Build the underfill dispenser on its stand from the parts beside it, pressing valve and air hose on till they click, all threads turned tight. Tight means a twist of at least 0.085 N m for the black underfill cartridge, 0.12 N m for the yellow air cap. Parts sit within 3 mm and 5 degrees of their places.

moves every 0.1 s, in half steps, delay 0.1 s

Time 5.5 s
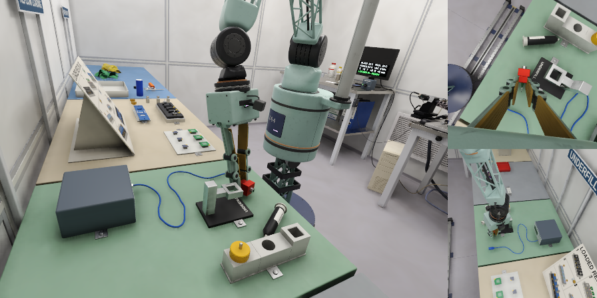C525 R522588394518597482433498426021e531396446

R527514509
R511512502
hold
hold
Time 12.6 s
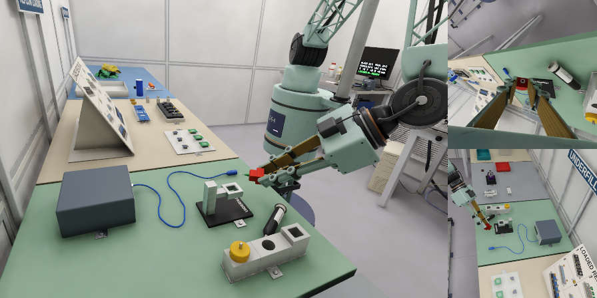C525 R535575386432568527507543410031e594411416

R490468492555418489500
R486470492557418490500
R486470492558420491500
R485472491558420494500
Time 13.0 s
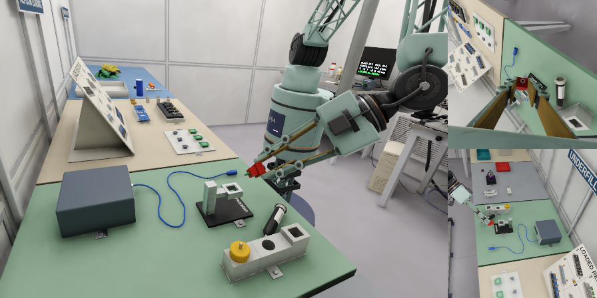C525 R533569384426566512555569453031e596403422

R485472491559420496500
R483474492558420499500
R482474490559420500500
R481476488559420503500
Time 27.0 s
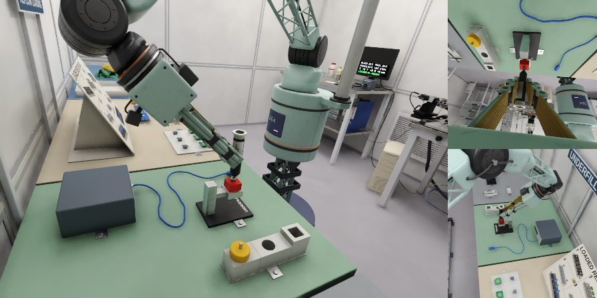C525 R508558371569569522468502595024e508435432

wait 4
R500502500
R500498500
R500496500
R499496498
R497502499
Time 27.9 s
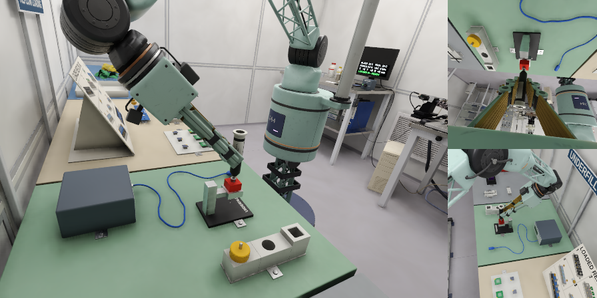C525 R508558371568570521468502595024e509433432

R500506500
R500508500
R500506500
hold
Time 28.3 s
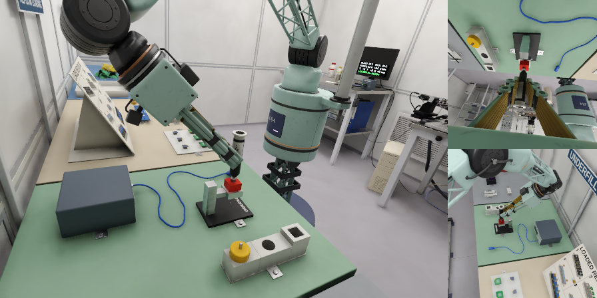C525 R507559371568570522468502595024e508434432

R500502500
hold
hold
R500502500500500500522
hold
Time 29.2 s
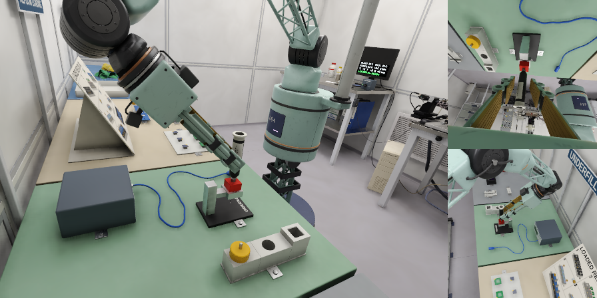C525 R507559371568570522468502595046e508434432

R500498500499500503506
R500494500496498509500
R504484502494496520500
R508474502488492534500
R510464501485488543500
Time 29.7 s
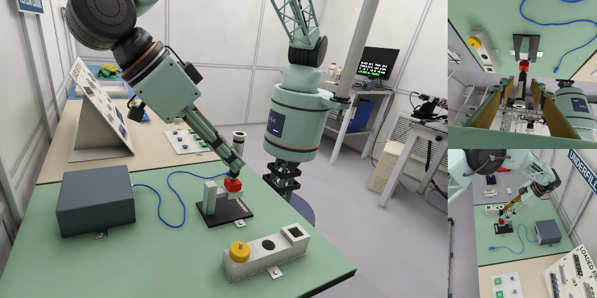C525 R508558371562576521467502594052e515424434

R510460501482484550500
R508462502480480551500
R511462502476474551500
R511462502474466552500
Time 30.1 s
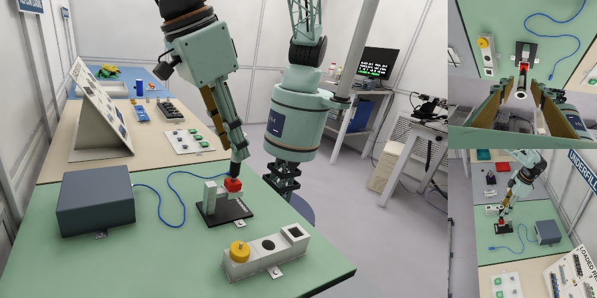C525 R510550372533594514455502589052e534398443

R512462504472458549500
R508472502478452536500
R504486502485454521500
R500496500494466509500
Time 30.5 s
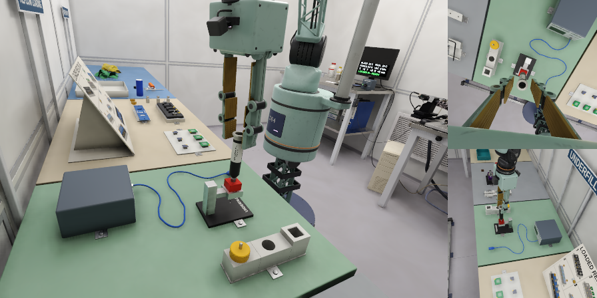C525 R512544373503600501430501572052e549382453

R500498500498482501500
hold
hold
hold
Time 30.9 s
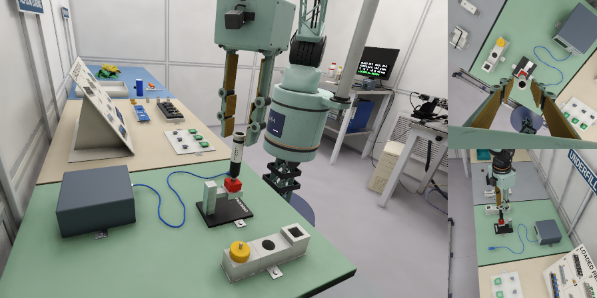C525 R512544372501600499422501563052e550381453

hold
hold
R500500500500500500473
hold
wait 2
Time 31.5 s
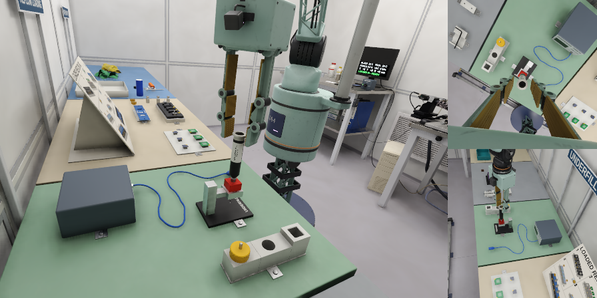C525 R512544373501600499422501563041e550382453

hold
hold
R501500502500504500500
R501500502500526500500
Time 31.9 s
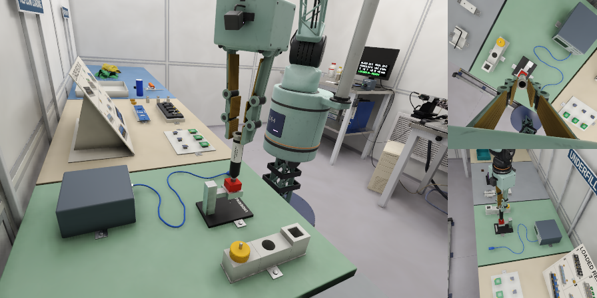C525 R512544373501600499422501563028e550381453

R500500500502554499500
R500500500502574499500
R500500500502580499500
R502500499502582499500
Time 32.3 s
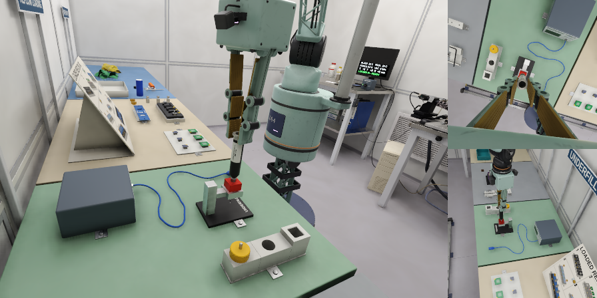C525 R512544373501600499453501588028e550382453

R502500499502584499500
R500500500502586499500
R500500500500584500500
R500500500500584500500
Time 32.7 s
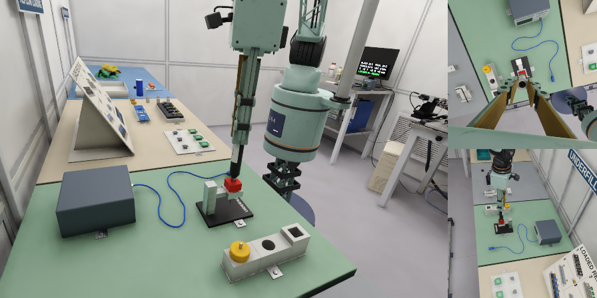C525 R512544373501600500512500599028e550382453

R500500500502584499500
R500500500502584499500
R500500500502584499500
R500500500502584499500
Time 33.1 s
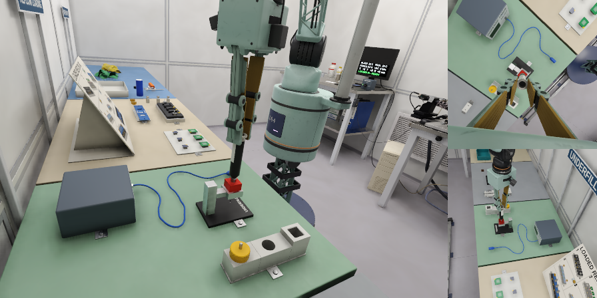C525 R512544373501600500567500575028e550382453

R500500500502584499500
R500500500502584499500
R502500499500584500500
R500500500499584498500
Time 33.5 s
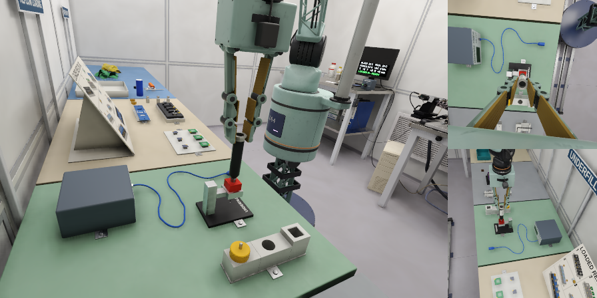C525 R512544373500600500597500523028e550382453

R500500500501584497500
R500500500501586497500
R500500500502584499500
R500500500500584500500
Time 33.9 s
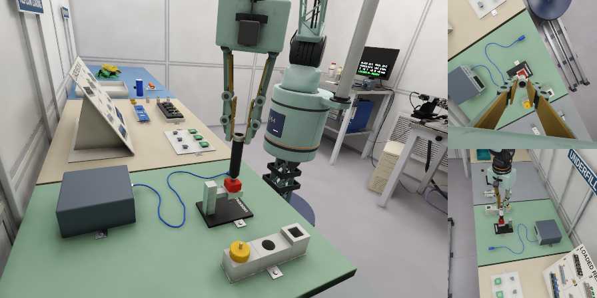C525 R512544373501600500593499463028e550382453

R500500500500584500500
R500500500500584500500
R500500500500584500500
R500500500499584498500
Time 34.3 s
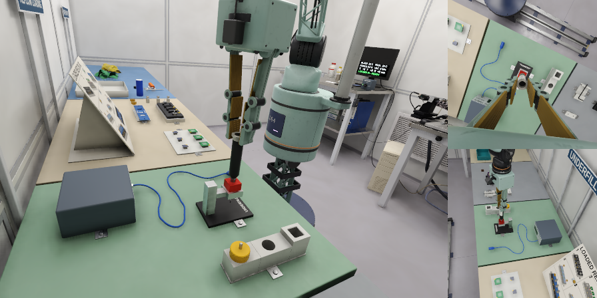C525 R512544373500600500555500417028e550382453

R500500500499586498500
R500500500502586499500
R500500500502584499500
R500500500500584500500
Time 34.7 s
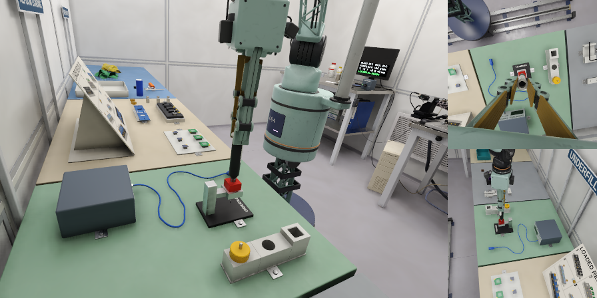C525 R512544372501600500497500400028e550382453

R498500501500584500500
R500500500500584500500
R500500500502584499500
R500500500500584500500
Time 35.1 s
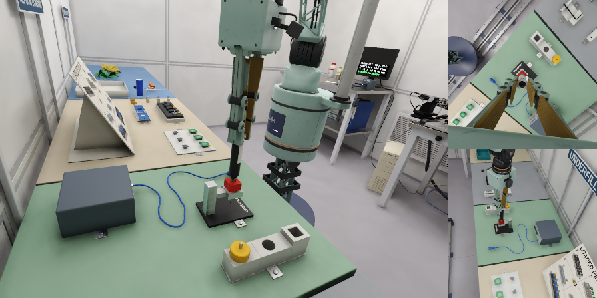C525 R512544372501600500440500420028e550382453

R500500500500584500500
R501500502500584500500
R500500500502584499500
R500500500501584497500
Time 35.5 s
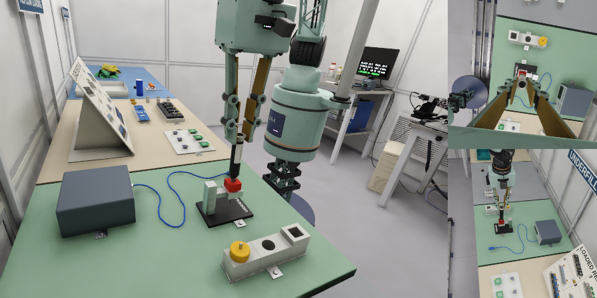C525 R512544372500600500405500468028e550382453

R500500500501578497500
R501500502500570500511
R501500502500544500500
R500500500500518500500
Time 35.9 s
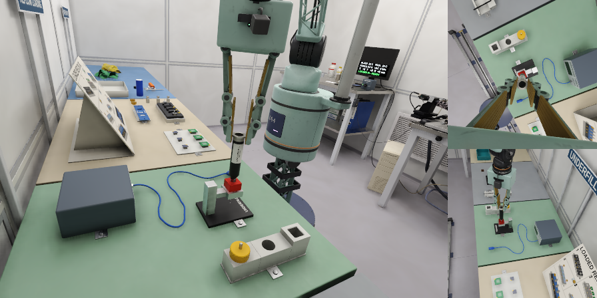C525 R512544373500600500402500521028e550382453

hold
R500500500500496500500
R500500500500476500500
R500500500500452500500
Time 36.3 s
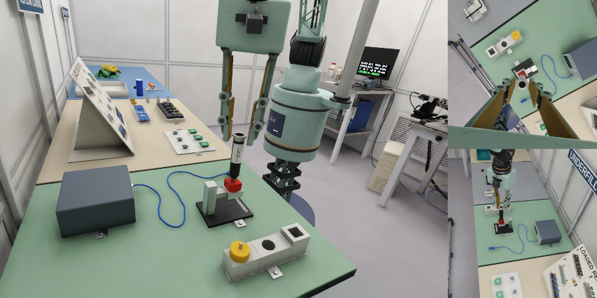C525 R512544373500600500402501522040e550382453

R500500500500430500500
R500500500500418500500
R500500500500414500500
R500500500500416500500
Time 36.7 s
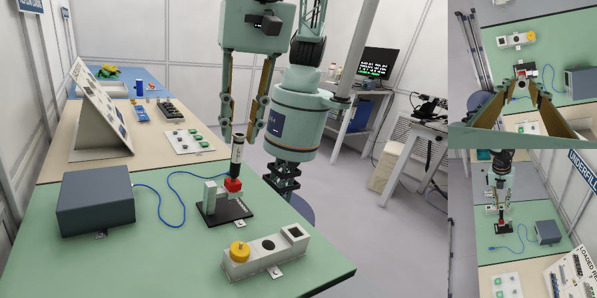C525 R512544373501600500404501471040e550382453

R500500500500416500500
R500500500499414498500
R500500500499414498500
R500500500498414501500
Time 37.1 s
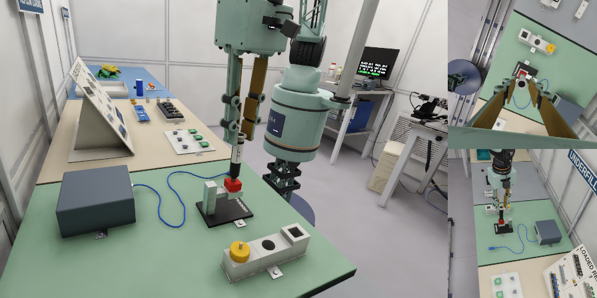C525 R512544373501600500439501421040e549382453

R500500500498414501500
R500500500498414501500
R498500501500414500500
R501500502500414500500
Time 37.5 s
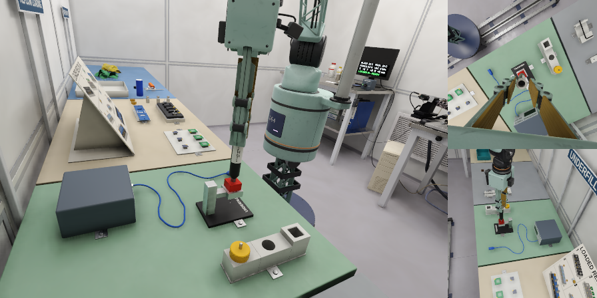C525 R512545373501600499496499400040e550382453

R500500500500414500500
R500500500500416500500
R500500500498416501500
R500500500498422501500
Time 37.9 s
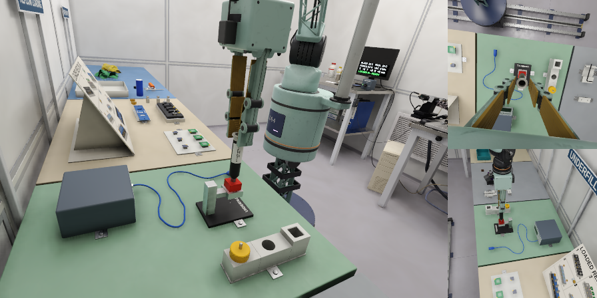C525 R512544373501600500555499416040e550382453

R500500500500432500485
R500500500500458500500
hold
R500500500
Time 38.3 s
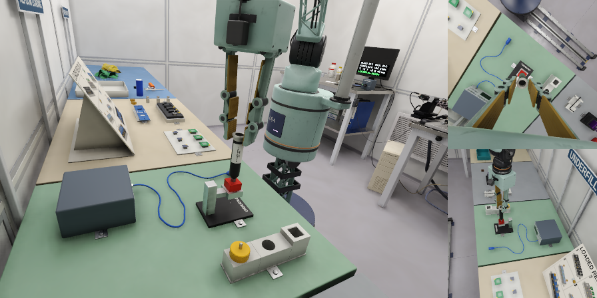C525 R512544373501600500583499445031e550382453

hold
R500500500500500500493
R500500500500502500504
R500500500500524500500
R500500500500552500500
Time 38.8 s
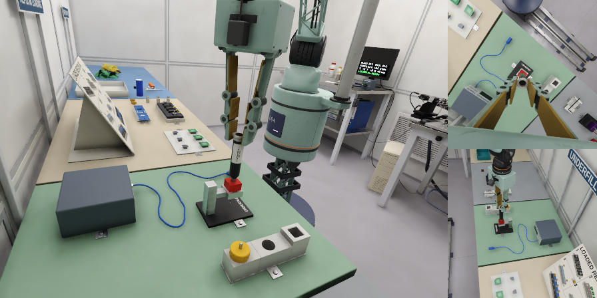C525 R512545373501600500582499443030e550382453

R500500500500572500500
R500500500502580499500
R500500500502586499500
R500500500502588499500
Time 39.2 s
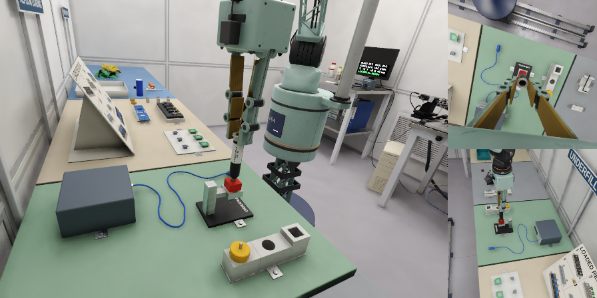C525 R512545373501600500543499410030e549382453

R500500500500586500500
R500500500502586499500
R500500500502586499500
R500500500502588499500
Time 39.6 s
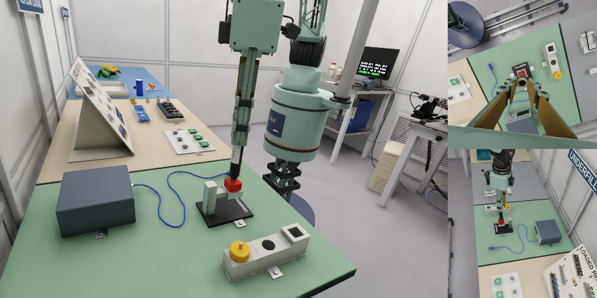C525 R512545373501600499481500402030e549382453

R500500500502586499500
R500500500502586499500
R500500500502582499500
R501500502502576499500
